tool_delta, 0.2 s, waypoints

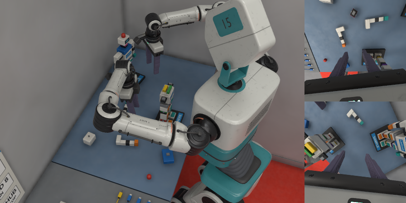R 8 1140 1235, 0 100 0, -43 0 90, 72. L -73 1207 1014, 15 99 -3, 21 0 98, 50. Base. Camera 1389, 0 75 66, 100 -1 0

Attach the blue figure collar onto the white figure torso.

R528462511500502489500 L525473532499487495500 B500500500
